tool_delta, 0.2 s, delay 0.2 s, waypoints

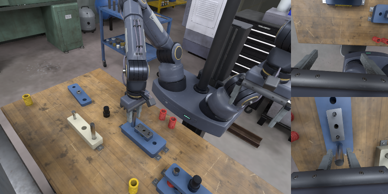R 3 552 521, 0 100 -1, -71 -1 -70, 36. L 346 345 380, 0 100 0, -70 0 71, 110. Base. Camera 636, 6 64 76, 100 -9 0

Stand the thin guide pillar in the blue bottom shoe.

R489538425499500500500 L501500501500500500500 B500500500
